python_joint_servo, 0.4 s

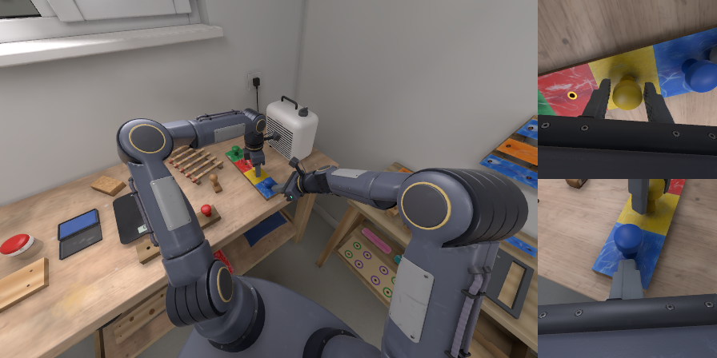R joints -38 48 -12 94 65 36 72, 460 182 33, 6 77 -64, 100 -8 1, 0. L joints 32 35 44 84 -45 77 151, 509 288 46, 0 0 -100, -77 -64 0, 42. Torso joints 443. Base. Camera 45 32 575, 62 26 -74, 39 -92 0
right.servo_j([-0.663, 0.832, -0.204, 1.648, 1.128, 0.624, 1.249])
right.gripper.move(0.000)
left.servo_j([0.567, 0.605, 0.777, 1.474, -0.785, 1.347, 2.628])
left.gripper.move(0.042)
torso.move(0.443)
base.move(0.000, 0.000, 0.000)

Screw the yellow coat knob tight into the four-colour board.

right.servo_j([-0.666, 0.839, -0.207, 1.647, 1.123, 0.622, 1.254])
left.servo_j([0.551, 0.593, 0.744, 1.480, -0.768, 1.330, 2.811])
left.gripper.move(0.002)
